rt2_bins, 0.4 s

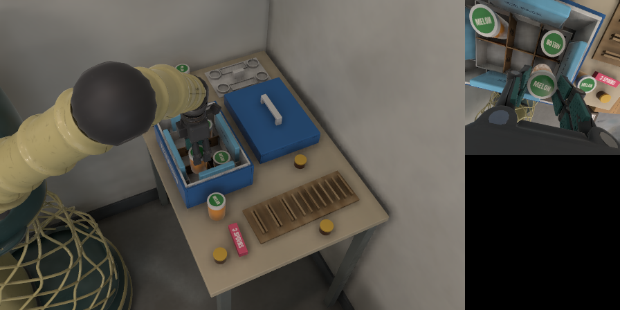R 593 -215 157, 1 -1 -100, -11 -99 0, 51. Base. Camera 278 -939 1161, 31 52 -79, 86 -51 0

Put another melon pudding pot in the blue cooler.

0 127 127 121 129 129 128 162 128 128 128
